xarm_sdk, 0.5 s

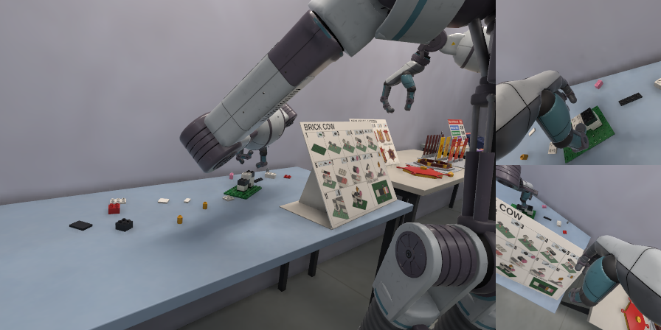R 593 -178 381, -17 -14 -98, 78 59 -22, 45, tips 21 26 153, 30 90 155, 5 91 154. L 626 370 103, 3 2 -100, -52 -85 -4, 34, tips 23 -21 138, 24 -95 140, 9 -55 91. Base. Camera -554 477 394, 97 -8 -24, -6 -99 9
right.set_servo_cartesian([592.9, -177.7, 381.2, -167.4, 0.3, 127.2])
right.set_gripper_position(318)
right.move_thumb(21.0, 25.6, 153.3)
right.move_index(30.1, 90.3, 154.5)
right.move_middle(5.5, 90.6, 154.3)
left.set_servo_cartesian([625.8, 370.4, 102.5, -177.9, -0.9, -31.6])
left.set_gripper_position(241)
left.move_thumb(22.7, -21.0, 138.1)
left.move_index(23.9, -95.2, 139.8)
left.move_middle(8.8, -55.0, 91.0)
base.move(0.0, 0.0, 0.0)

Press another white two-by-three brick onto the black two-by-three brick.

right.set_servo_cartesian([593.8, -177.9, 381.1, -167.4, 0.2, 127.2])
right.set_gripper_position(319)
right.move_thumb(21.3, 26.0, 153.3)
right.move_index(30.0, 90.1, 155.0)
right.move_middle(5.5, 90.5, 154.2)
left.set_servo_cartesian([708.1, 324.6, 108.9, -178.5, -1.0, -57.2])
left.set_gripper_position(242)
left.move_thumb(23.0, -20.4, 138.6)
left.move_index(23.9, -95.1, 139.9)
left.move_middle(8.8, -54.4, 92.2)
base.move(0.1, 0.0, 0.0)
